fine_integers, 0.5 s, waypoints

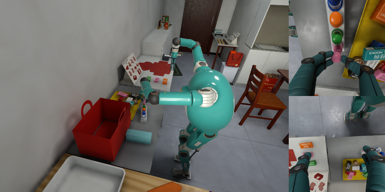R 298 -321 390, 0 0 -100, 0 100 0, 126, tips 0 -75 146, 12 74 147, -12 74 147. L 506 -32 127, 0 -17 -98, 100 9 -2, 16, tips 0 18 145, 12 -16 146, -12 -15 146. Base. Camera 254 1112 986, 18 -80 -57, -97 -24 3
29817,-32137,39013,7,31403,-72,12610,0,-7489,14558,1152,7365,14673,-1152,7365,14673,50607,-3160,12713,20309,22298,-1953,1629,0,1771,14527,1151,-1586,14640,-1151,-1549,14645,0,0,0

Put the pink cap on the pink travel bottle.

29791,-32104,39026,10,31395,-65,12610,0,-7487,14560,1152,7360,14675,-1151,7360,14675,50656,-3217,12307,20248,22229,-1927,172,0,219,13908,1152,-362,14174,-1151,-380,14193,7,2,0
